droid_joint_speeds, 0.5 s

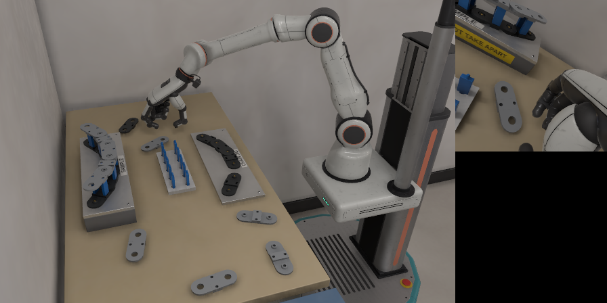R joints 28 17 95 10 41 -42, 664 -249 39, -2 2 -100, 99 -16 -2, 30, tips 23 31 157, 23 102 158, 9 62 105, -14 57 93, -31 56 82. Torso joints 354. Base. Camera 809 1116 828, -22 -81 -55, -96 27 0

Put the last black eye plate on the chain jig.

[-0.01, 0.65, -0.96, -0.68, 0.23, 0.91, 0.78, 0.000, 0.000, 0.000, 0.000, 0.000, 0.000, 0.000, 0.000, 0.000, 0.000, 0.000, 0.000, 0.001, -0.002, 0.006, 0.000, 0.000, 0.000, 0.000]
